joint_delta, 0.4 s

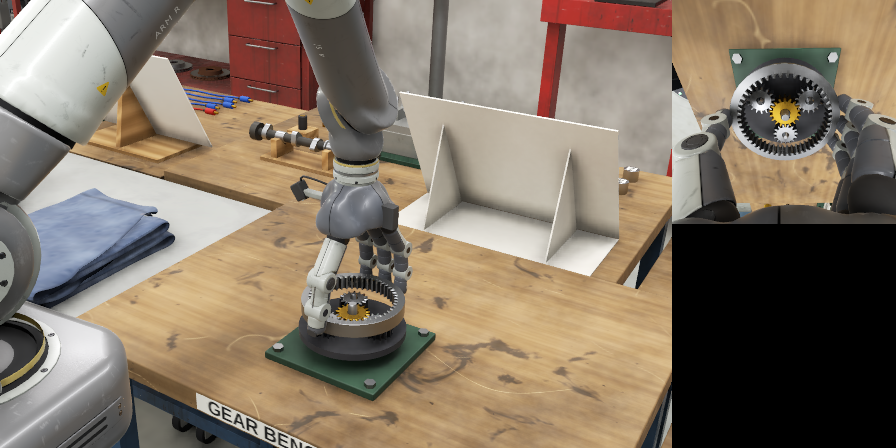R joints 24 41 19 103 -31 46 4, 600 -85 941, 0 0 -100, 99 -16 0, 140, tips 0 -82 178, 30 76 179, 0 81 178, -30 76 179. Torso joints 845. Base. Camera -283 -513 1500, 81 42 -42, 46 -89 1

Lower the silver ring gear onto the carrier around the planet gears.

R498506497500500491504485t500529504i500486502m500479503r500486502 B500500500
